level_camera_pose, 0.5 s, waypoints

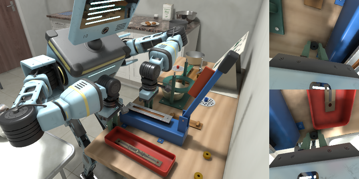R -102 569 611, 0 100 0, -51 0 -86, 25. L 63 561 717, 0 100 -1, -51 0 -86, 25. Base. Camera 1434, -1 53 85, 100 1 0
R475642403500600500449500414025 L516640429500600499449500414025 B500500500

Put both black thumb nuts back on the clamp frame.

R477630404500600500440500420023 L521620418500600500469500405023
